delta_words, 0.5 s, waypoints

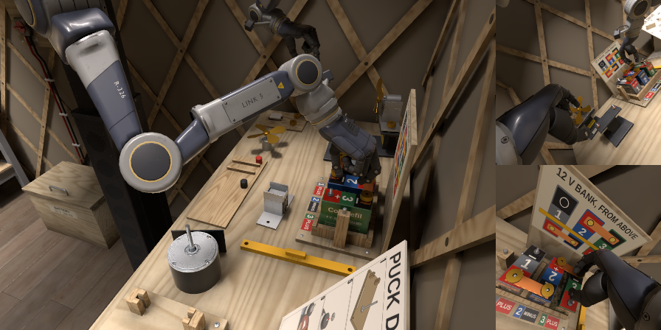R 195 416 549, 2 100 3, 90 0 -43, 30, tips 15 24 124, 24 69 125, 6 70 125, -9 40 66, -21 39 60. L 167 313 980, 36 85 -37, -59 52 61, 31, tips 15 -15 125, 15 -78 125, 6 -43 74, -10 -41 66, -22 -39 59. Base. Camera 574, -3 57 82, 100 5 0

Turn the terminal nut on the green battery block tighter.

R right 25 down 7 near 34 tipaway 7 cw 23 tipright 5t500500500i500500500m501499500l500500500 L tipaway 0 close 1t500501500i500500500m500499499r500500499l500500499 B500500500
